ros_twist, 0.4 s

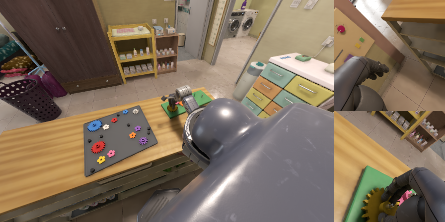R 421 -519 843, 0 0 -100, 84 -54 0, 19, tips 15 28 124, 24 62 125, 6 62 126, -10 43 56, -22 42 51. L 331 410 875, 0 0 -100, -87 -50 0, 96, tips 15 12 123, 21 -106 124, 4 -106 125, -13 -107 122, -28 -104 102. Base. Head -50 48. Camera 83 -61 1418, 43 -51 -74, -76 -65 0

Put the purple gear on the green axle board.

right_twist: {linear: {x: -0.001, y: 0.000, z: 0.024}, angular: {x: 0.00, y: 0.00, z: 0.00}}
right_gripper: {position: 0.032}
right_thumb: {thumb_x: 0.000, thumb_y: -0.010, thumb_z: 0.000}
right_index: {index_x: 0.000, index_y: 0.018, index_z: 0.000}
right_middle: {middle_x: 0.000, middle_y: 0.020, middle_z: 0.000}
right_ring: {ring_x: 0.000, ring_y: -0.004, ring_z: 0.015}
right_little: {little_x: 0.000, little_y: -0.002, little_z: 0.010}
left_twist: {linear: {x: 0.000, y: 0.000, z: 0.000}, angular: {x: 0.00, y: 0.00, z: 0.00}}
left_gripper: {position: 0.096}
left_thumb: {thumb_x: 0.000, thumb_y: 0.000, thumb_z: 0.000}
left_index: {index_x: 0.000, index_y: 0.000, index_z: 0.000}
left_middle: {middle_x: 0.000, middle_y: 0.000, middle_z: 0.000}
left_ring: {ring_x: 0.000, ring_y: 0.000, ring_z: 0.000}
left_little: {little_x: 0.000, little_y: 0.000, little_z: 0.000}
cmd_vel: {linear: {x: 0.000, y: 0.000}, angular: {z: 0.000}}
head: {pan: 0.00, tilt: 0.00}
